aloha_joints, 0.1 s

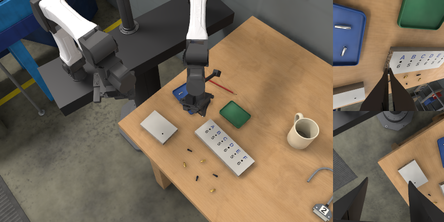R joints 11 9 84 88 90 40, 323 -220 205, -1 0 -100, 48 88 0, 75. L joints 37 43 72 35 94 -30, 506 2 56, 44 -25 -87, 85 44 30, 4. Camera 905 -352 1024, -44 22 -87, 55 83 -6
[0.652, 0.749, 1.255, 0.616, 1.638, -0.528, 0.05, 0.189, 0.159, 1.458, 1.533, 1.567, 0.694, 1.00]

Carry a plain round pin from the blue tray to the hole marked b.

[0.590, 0.737, 1.282, 0.467, 1.548, -0.394, 0.00, 0.189, 0.159, 1.458, 1.533, 1.567, 0.694, 1.00]
